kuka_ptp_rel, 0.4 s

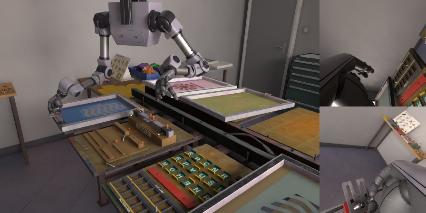R joints -6 5 91 -31 -82 87, 373 -404 39, 0 1 -100, 12 -99 -1, 0, tips 15 35 108, 22 55 109, 5 43 67, -11 40 60, -27 38 55. L joints -24 35 132 -11 -51 4, 427 413 282, 42 53 -74, -90 36 -26, 96, tips 15 12 123, 26 -105 124, 5 -106 125, -16 -106 122, -40 -102 103. Torso joints 707. Base. Camera 1434 855 668, -84 -40 -36, -43 90 0

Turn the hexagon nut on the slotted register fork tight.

R: PTP_REL {A1 4.64, A2 -0.53, A3 -4.78, A4 0.80, A5 -9.03, A6 12.89}
R: GRIP(0.3)
R: SET_thumb({thumb_x 0.8, thumb_y 2.0, thumb_z -0.7})
R: SET_index({index_x 1.0, index_y -1.2, index_z -0.9})
R: SET_middle({middle_x 0.0, middle_y 1.0, middle_z -2.7})
R: SET_ring({ring_x 0.0, ring_y 1.0, ring_z -1.6})
R: SET_little({little_x 0.0, little_y 1.0, little_z -2.3})
